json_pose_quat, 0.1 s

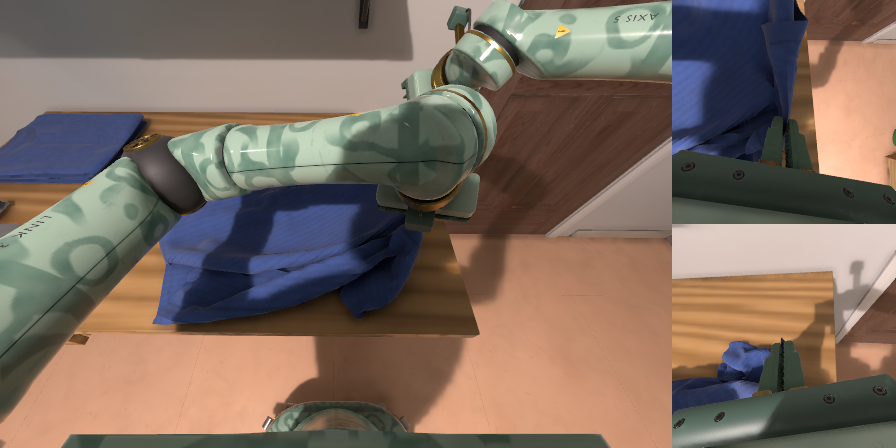R 693 -157 944, 67 17 -73, 25 -97 0, 3. L 450 -139 897, 33 -28 -90, -33 -93 17, 6. Base. Head 0 54. Camera 209 0 1211, 58 0 -81, 0 -100 0
{"right": {"position": [0.693, -0.157, 0.944], "rotation": [0.046, -0.921, -0.118, -0.368], "gripper": 0.003}, "left": {"position": [0.450, -0.139, 0.897], "rotation": [0.117, 0.964, -0.146, 0.189], "gripper": 0.006}, "base": [0.000, 0.000, 0.000], "head": [-0.001, 0.948]}

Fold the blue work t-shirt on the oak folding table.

{"right": {"position": [0.693, -0.164, 0.926], "rotation": [0.042, -0.923, -0.119, -0.363], "gripper": 0.001}, "left": {"position": [0.449, -0.142, 0.884], "rotation": [0.113, 0.965, -0.147, 0.188], "gripper": 0.007}, "head": [-0.001, 0.946]}
